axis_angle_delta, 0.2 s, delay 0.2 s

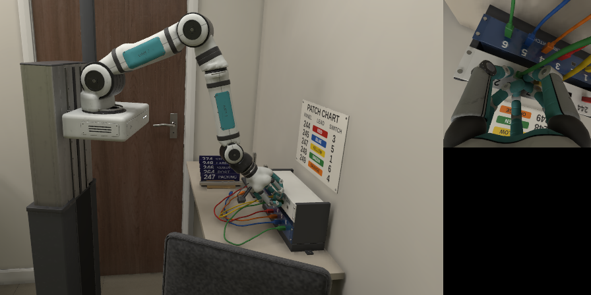R 687 -16 150, 72 13 -68, 19 91 38, 16, tips 0 -23 145, 20 3 143, 8 16 142, -5 4 137, 7 -1 127. Base. Camera 500 -1167 651, -2 96 -27, 100 4 5

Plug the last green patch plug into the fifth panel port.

position: -1.4 -0.3 1.6; rotation: -0.72 -0.68 -0.17 0.1; gripper: 5.8; thumb: 0.0 -0.8 0.2; index: 1.1 -1.5 0.4; middle: 0.9 0.8 0.4; ring: -2.5 3.9 1.2; little: -3.5 -0.8 1.9
base: 0.0 0.0 0.0
